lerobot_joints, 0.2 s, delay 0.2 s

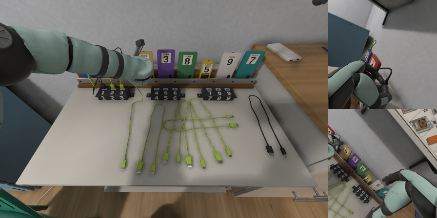R joints 141 77 -71 102 -124 122 -165, 495 -190 396, 0 0 -100, 100 0 0, 81, tips 13 -10 103, 18 89 104, 3 90 105. L joints 125 33 -124 76 -160 95 -8, 765 171 139, 94 0 -35, -1 -100 -2, 0, tips 16 -29 90, 16 -47 91, 5 -37 53. Torso joints 119. Base. Head 0 33. Camera 239 -1 434, 63 0 -77, 0 -100 0
{"right_j1.pos": 141.0, "right_j2.pos": 77.2, "right_j3.pos": -70.8, "right_j4.pos": 101.9, "right_j5.pos": -123.9, "right_j6.pos": 122.1, "right_j7.pos": -164.8, "right_grip.pos": 100, "right_thumb_x.pos": 12.6, "right_thumb_y.pos": -10.3, "right_thumb_z.pos": 103.3, "right_index_x.pos": 17.8, "right_index_y.pos": 89.0, "right_index_z.pos": 104.3, "right_middle_x.pos": 3.4, "right_middle_y.pos": 89.6, "right_middle_z.pos": 105.3, "left_j1.pos": 124.5, "left_j2.pos": 33.3, "left_j3.pos": -124.3, "left_j4.pos": 76.0, "left_j5.pos": -160.5, "left_j6.pos": 95.0, "left_j7.pos": -8.2, "left_grip.pos": 0, "left_thumb_x.pos": 15.7, "left_thumb_y.pos": -29.2, "left_thumb_z.pos": 90.4, "left_index_x.pos": 15.6, "left_index_y.pos": -46.8, "left_index_z.pos": 91.3, "left_middle_x.pos": 5.3, "left_middle_y.pos": -37.5, "left_middle_z.pos": 52.9, "t1.pos": 119.0, "forward.pos": 0.0, "left.pos": 0.0, "turn_left.pos": 0.0, "pan.pos": -0.1, "tilt.pos": 33.0}

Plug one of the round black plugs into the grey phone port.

{"right_j1.pos": 140.9, "right_j2.pos": 77.0, "right_j3.pos": -70.9, "right_j4.pos": 101.6, "right_j5.pos": -124.0, "right_j6.pos": 122.0, "right_j7.pos": -165.0, "right_grip.pos": 100, "right_thumb_x.pos": 12.6, "right_thumb_y.pos": -10.3, "right_thumb_z.pos": 103.3, "right_index_x.pos": 17.8, "right_index_y.pos": 89.0, "right_index_z.pos": 104.3, "right_middle_x.pos": 3.4, "right_middle_y.pos": 89.6, "right_middle_z.pos": 105.3, "left_j1.pos": 122.9, "left_j2.pos": 32.4, "left_j3.pos": -124.4, "left_j4.pos": 74.9, "left_j5.pos": -161.0, "left_j6.pos": 94.7, "left_j7.pos": -7.2, "left_grip.pos": 0, "left_thumb_x.pos": 16.4, "left_thumb_y.pos": -44.2, "left_thumb_z.pos": 82.3, "left_index_x.pos": 18.6, "left_index_y.pos": -33.7, "left_index_z.pos": 82.1, "left_middle_x.pos": 5.3, "left_middle_y.pos": -38.0, "left_middle_z.pos": 52.4, "t1.pos": 118.6, "forward.pos": 0.0, "left.pos": 0.2, "turn_left.pos": 0.0, "pan.pos": -0.1, "tilt.pos": 32.9}
